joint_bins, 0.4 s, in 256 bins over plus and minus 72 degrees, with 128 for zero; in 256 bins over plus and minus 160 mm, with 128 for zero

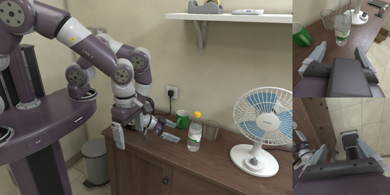R joints -37 24 14 93 0 45 -142, 407 76 1090, 5 5 -100, -1 -100 -5, 94. L joints 26 41 54 97 10 -74 -5, 434 409 908, 71 52 -46, 54 -83 -11, 94. Torso joints 792. Camera 719 -331 1476, -47 77 -43, 85 52 0

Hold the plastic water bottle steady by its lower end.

128 134 126 122 128 137 128 255 128 131 127 124 129 130 138 255 128
